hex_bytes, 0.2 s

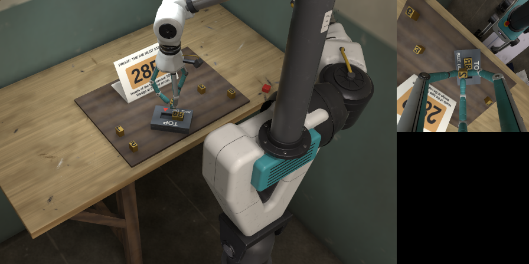R -48 1124 1119, 0 100 0, -68 0 -74, 18, tips 0 -18 199, 16 9 200, -9 5 197. Base. Camera 2010, 2 75 66, 100 -3 0

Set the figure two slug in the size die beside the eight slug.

7FC8708447FA7E97AAFB8800800800800800800800800800800800800
